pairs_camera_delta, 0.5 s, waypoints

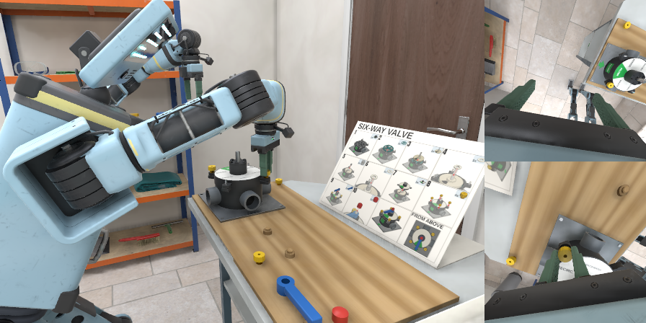R 76 29 1013, 3 96 28, -50 26 -83, 24. L -187 -248 1229, 3 96 28, 48 23 -85, 110. Base. Camera 442, -3 -96 -28

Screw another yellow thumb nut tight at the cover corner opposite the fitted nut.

R: position x=+0 y=+0 z=+0 rotation rx=+1.6 ry=+48.2 rz=+14.7 grip=-24 | L: position x=+0 y=+0 z=+0 | base forward=+0 left=+0 turn_left=+0.0
